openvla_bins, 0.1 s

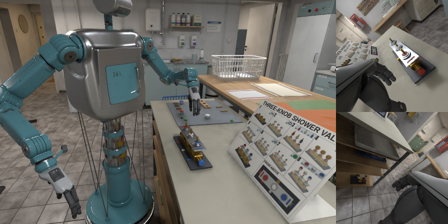R -342 312 683, -1 93 36, 80 22 -56, 96, tips 15 -12 123, 21 106 124, 4 106 125. L 144 -4 1145, -1 93 36, -28 -35 90, 52, tips 15 -13 125, 24 -80 125, 7 -80 125. Base. Camera 1337, 1 -93 -36

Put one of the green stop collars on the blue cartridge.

128 128 128 128 128 128 255 128 128 128 128 128 128 128 128 128 127 125 145 128 142 134 139 128 128 128 128 128 128 128 128 128 128 128 128
